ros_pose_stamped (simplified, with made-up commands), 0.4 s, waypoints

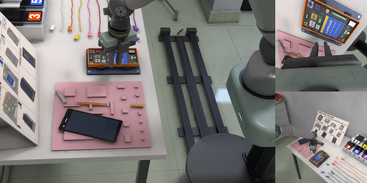R 554 -47 56, 6 1 -100, -90 -44 -6, 18. Camera 645 898 918, -13 -68 -72, -99 10 8
pose: {position: {x: 0.5541, y: -0.0474, z: 0.0562}, orientation: {x: -0.848, y: 0.529, z: -0.024, w: 0.018}}
gripper: {position: 0.0185}

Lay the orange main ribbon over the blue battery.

pose: {position: {x: 0.5697, y: 0.0188, z: 0.0565}, orientation: {x: -0.945, y: 0.325, z: -0.042, w: 0.013}}
